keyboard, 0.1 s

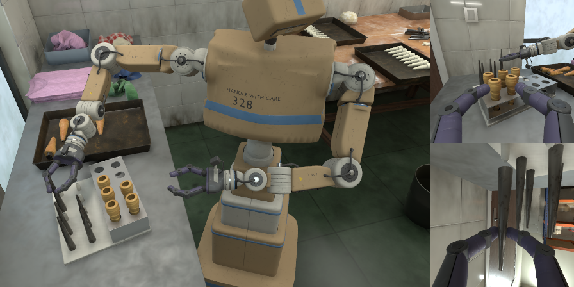R -472 714 660, -13 27 -95, 99 0 -14, 7, tips 0 -12 146, 0 12 146. L -119 685 665, -100 3 0, 0 -2 100, 36, tips 0 27 146, 0 -26 146. Base. Camera 863, 0 63 77, 100 0 0

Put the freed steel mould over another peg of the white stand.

R> a1 f4 x7 L> x1
